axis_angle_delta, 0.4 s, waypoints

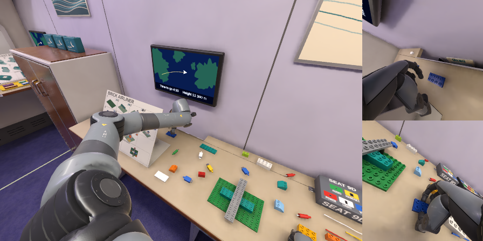R 456 -83 780, 5 1 -100, 100 0 5, 15, tips 17 24 107, 26 66 109, 6 44 72, -13 41 64. L 547 597 840, -26 2 -97, -31 -95 6, 25, tips 17 -18 107, 27 -75 109, 6 -44 75, -13 -41 67. Base. Head 45 35. Camera 112 62 1394, 58 58 -57, 71 -71 0

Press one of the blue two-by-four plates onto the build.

right position: 0.1 0.0 0.3; rotation: -0.44 -0.46 -0.77 0.2; gripper: 0.0; thumb: 0.0 0.5 -0.1; index: -0.1 -0.8 -0.3; middle: 0.0 0.0 -0.4; ring: 0.0 0.0 -0.4
left position: 0.1 0.0 0.0; gripper: 2.5; thumb: 0.0 0.1 0.0; index: 0.0 0.0 0.0; middle: 0.0 0.0 0.0; ring: 0.0 0.0 0.0
base: 0.0 0.0 0.0
